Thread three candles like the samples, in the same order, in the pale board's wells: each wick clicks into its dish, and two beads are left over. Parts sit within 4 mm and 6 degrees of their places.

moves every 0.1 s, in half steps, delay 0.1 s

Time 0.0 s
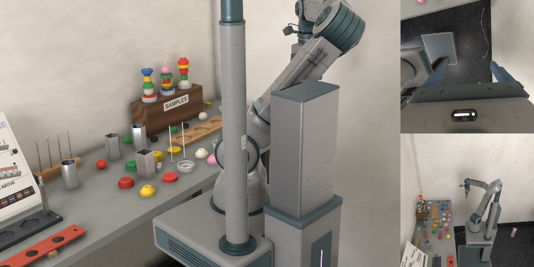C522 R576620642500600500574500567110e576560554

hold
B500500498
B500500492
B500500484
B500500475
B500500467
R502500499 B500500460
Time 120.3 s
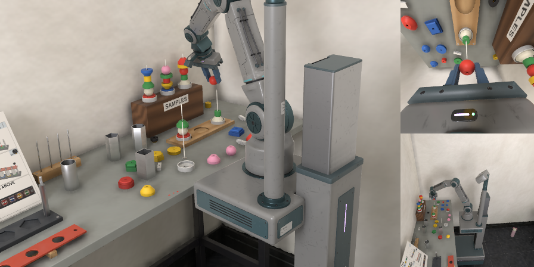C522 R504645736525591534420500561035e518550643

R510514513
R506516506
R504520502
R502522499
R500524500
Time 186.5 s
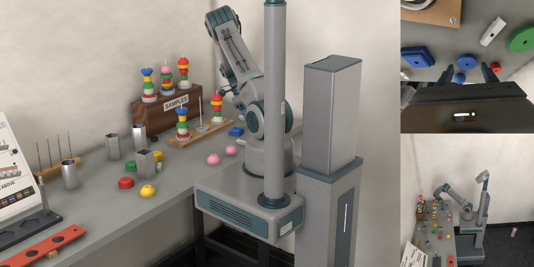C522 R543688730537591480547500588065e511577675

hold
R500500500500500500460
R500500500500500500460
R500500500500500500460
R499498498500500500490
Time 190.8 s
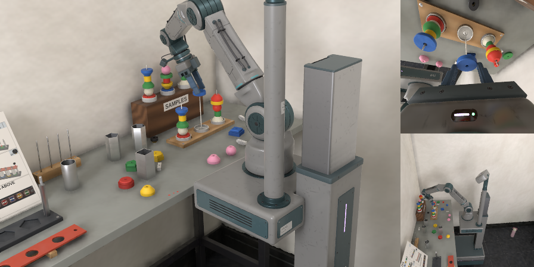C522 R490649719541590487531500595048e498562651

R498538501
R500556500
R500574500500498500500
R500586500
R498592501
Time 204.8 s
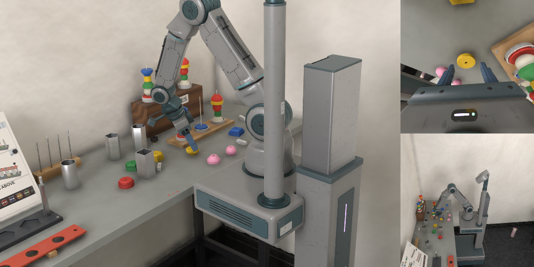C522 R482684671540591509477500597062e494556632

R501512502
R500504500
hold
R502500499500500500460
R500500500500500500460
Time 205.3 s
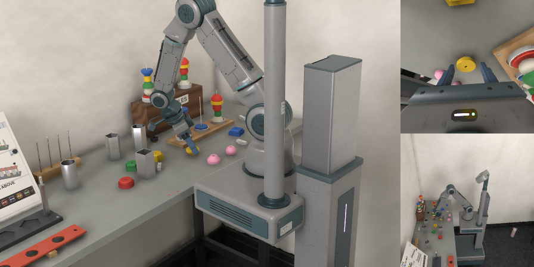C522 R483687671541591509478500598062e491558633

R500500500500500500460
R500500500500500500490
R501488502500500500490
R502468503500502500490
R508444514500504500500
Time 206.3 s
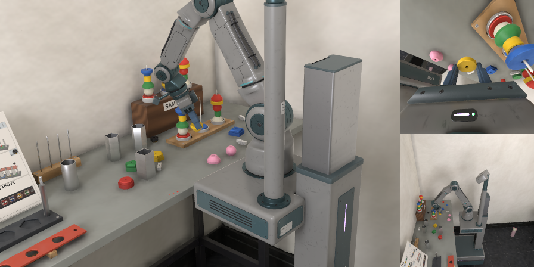C522 R488666683542591504490500600043e503551632

R510444596499528498500e493516536
R495446595500528500500
R480446593502528499500
R472446591502528499500
R468454581500524500500
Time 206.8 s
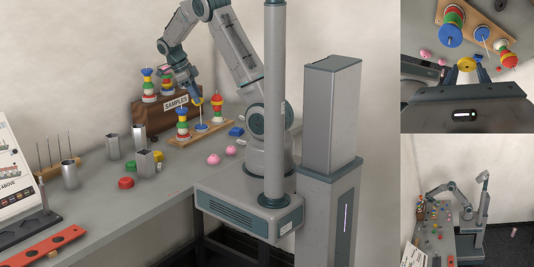C522 R488652707542591493516500599043e502555642

R472464563500518500500
R480476544500512500500
R486484527502508499500
R491490517500506500500
R496494509
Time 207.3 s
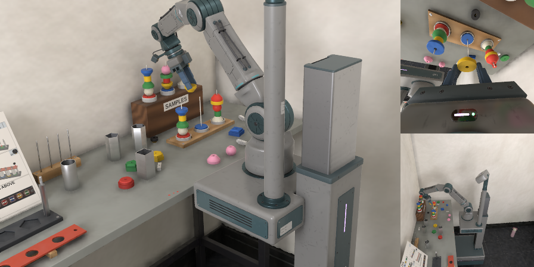C522 R482644720541591488529500596043e498564652

R499498505
R498498501
hold
hold
hold
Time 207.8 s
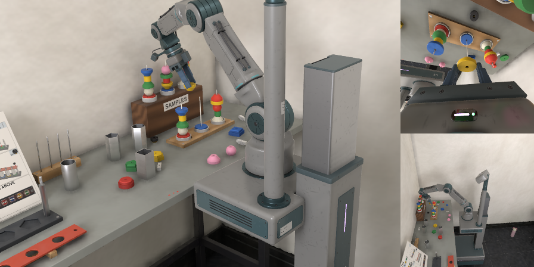C522 R482643721540591487530501596043e497565653

hold
R512502497
R525506492
R534508492
R533508490
R528510493
R521512492
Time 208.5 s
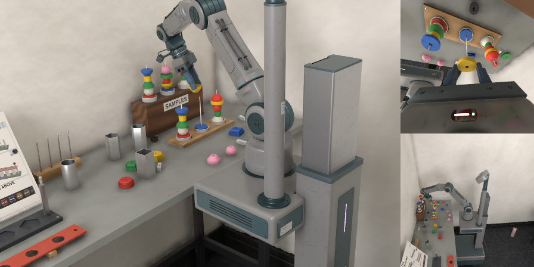C522 R488645719540591487530500596043e500562652

R511516496
R504518500
R501520502
R500524500
R500536500
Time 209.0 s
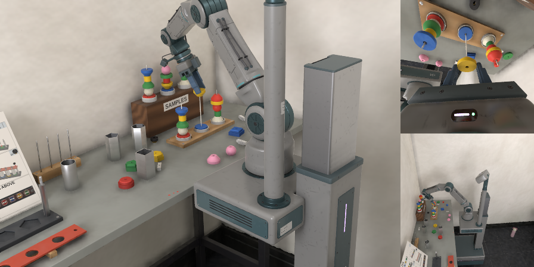C522 R491649719540591487530500596043e501562652

R498550501
R498568501
R500580500
R500584500
R500580500
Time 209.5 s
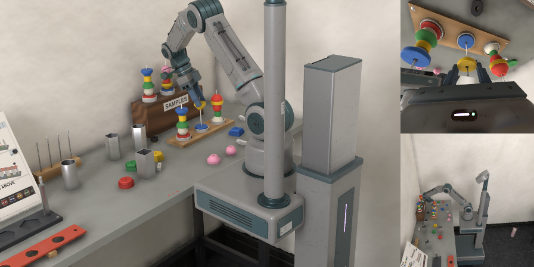C522 R491664719541590487530501595043e497567656

R500564500
R500544500
R500524500
R500512500501500502516
hold
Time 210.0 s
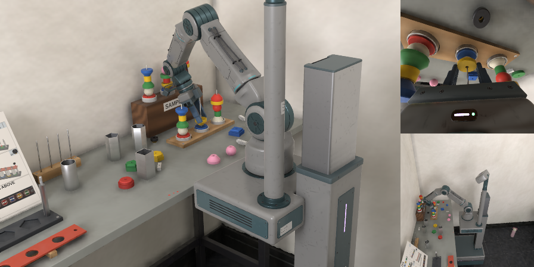C522 R491679719540591487530500595043e494573660

R500500500
hold
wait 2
R496478500
R494454501502500499500
R498424501
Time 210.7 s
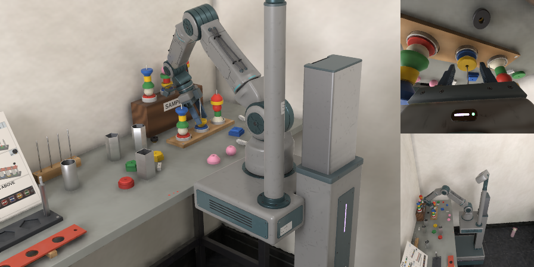C522 R490678719540591487530500595059e494572660

R510412497
R541428490e529458470
R572458484
R596488490
R609506504
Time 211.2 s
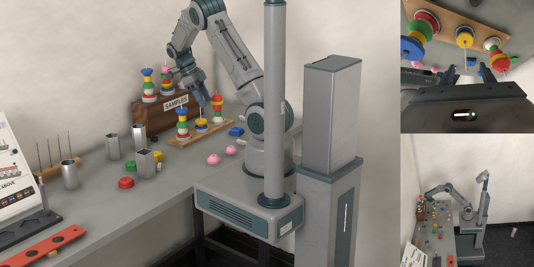C522 R495661718540591488530499595059e501562653

R610518522
R607520537499500498485
R605518550
R602518556
R599520558
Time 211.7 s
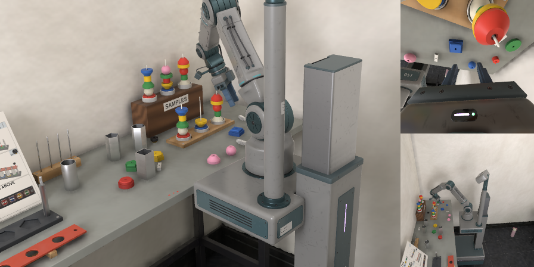C522 R525664723541591488530500595044e510561658

R595522560
R594526561
R590530559
R573534546
R551534533
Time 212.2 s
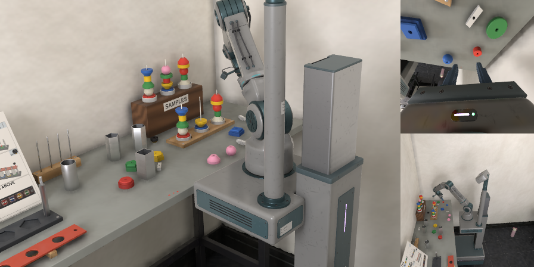C522 R550670739540591487530500595044e520570672

R526528517
R512522509
R502514503500500500500
R501510502
hold
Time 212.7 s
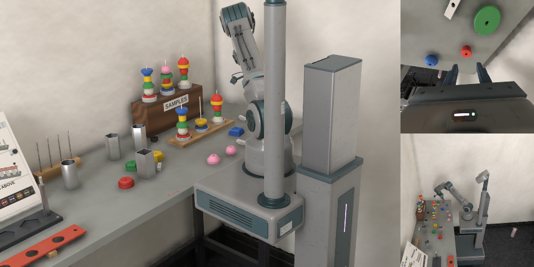C522 R558677744541591488530500595044e523575678

hold
hold
R500522500
R498546501
R497554499
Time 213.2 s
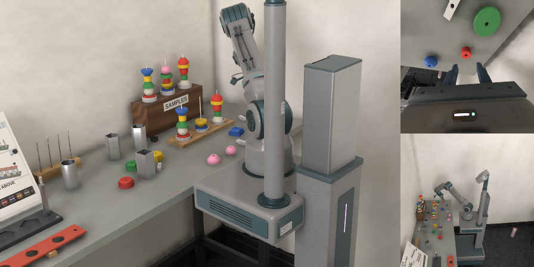C522 R558679744540591488530500595044e523576679

R500544500
R502528499
R500514500
hold
hold
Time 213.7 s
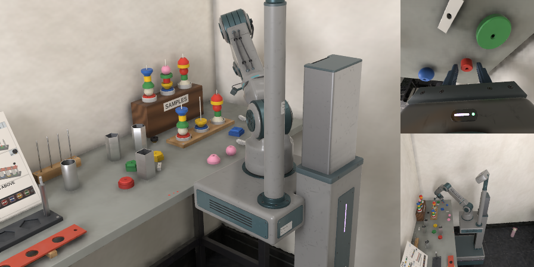C522 R558689744540591487530500595044e522581682

R500500500500500500460
R500500500500500500460
R500500500500500500461
hold
R500496500
R496480498
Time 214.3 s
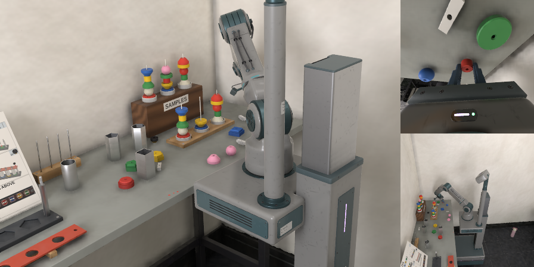C522 R557689744540591487530500595026e522581682

R491460492
R471442478
R450432462e469450451
R431434452e462448443
R422444446
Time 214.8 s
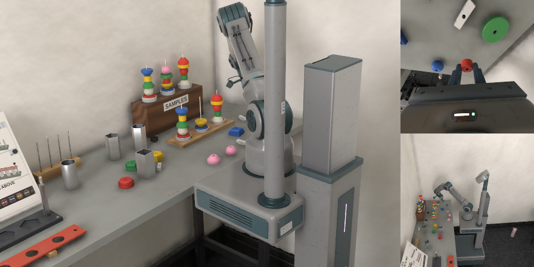C522 R552678740540591488530499595026e519573675

R418452446
R415454445
R410454453
R408456461
R404456470
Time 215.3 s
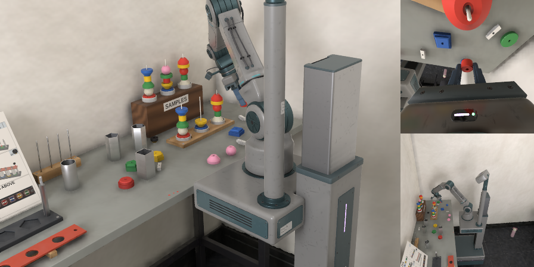C522 R533666727541591488530499595026e512562660

R403456476
R400456484
R399456489
R400458496
R404460498500502500500
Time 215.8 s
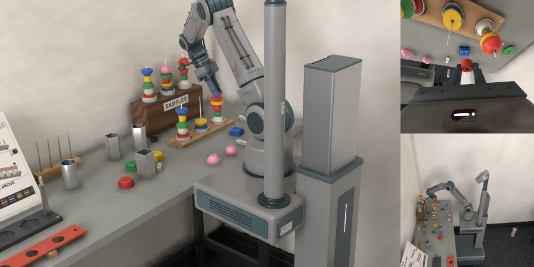C522 R504653721541591488530500595026e505560653

R421466500
R440476500
R462484502
R475490501
R486494499
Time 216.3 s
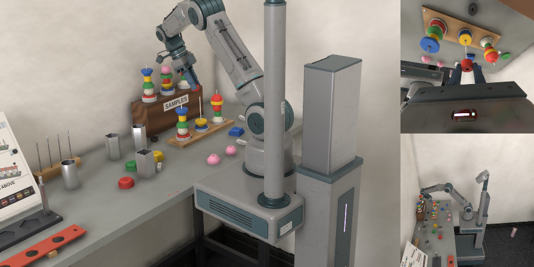C522 R486645720541590487531500595026e499563653

R491496501
hold
hold
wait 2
R500500500
hold
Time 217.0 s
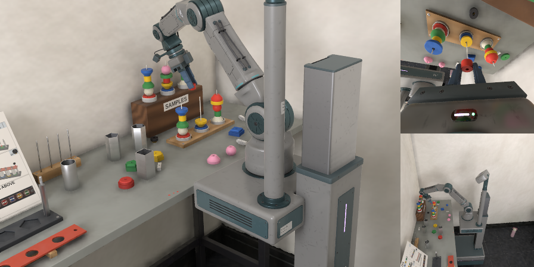C522 R484644720540591487531500595026e498564653

hold
R510504497
R520508495
R526510494
R526512494
R522514494
R516516495
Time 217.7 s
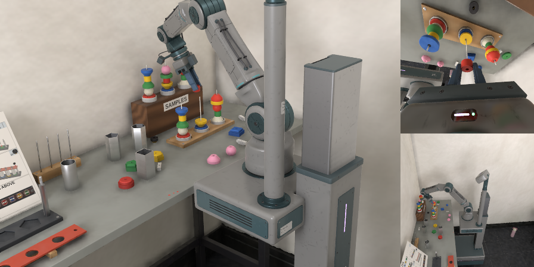C522 R488646719540591487531500595026e500562652

R508518498
R504520500
R502522499
R500524500
R498538501
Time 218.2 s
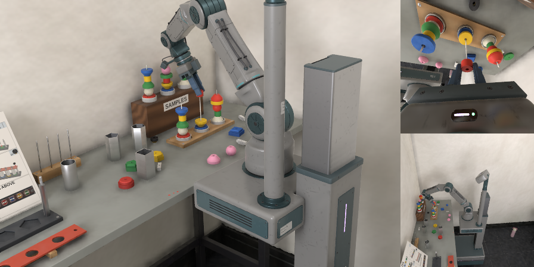C522 R491651719541590487531500595026e500562652

R500556500
R500578500
R500586500
R500574500
R501554502
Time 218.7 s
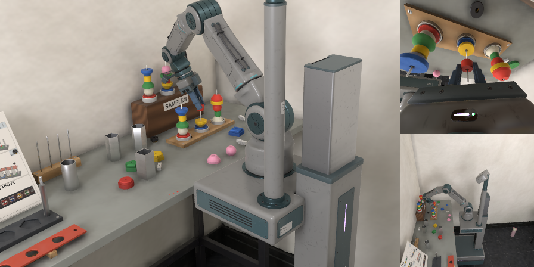C522 R490667719541590487531500595026e496568657

R501528502
R500514500500500500514
hold
hold
hold
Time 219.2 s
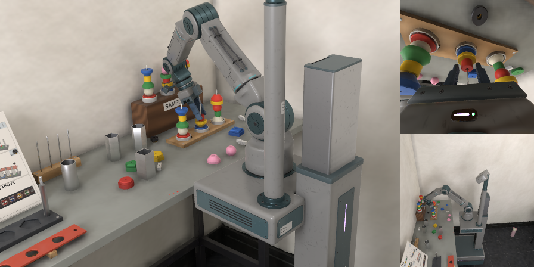C522 R491675719541590487531500595040e494571659

hold
hold
R497480502
R494462501
R500456500
R515462494500498500500
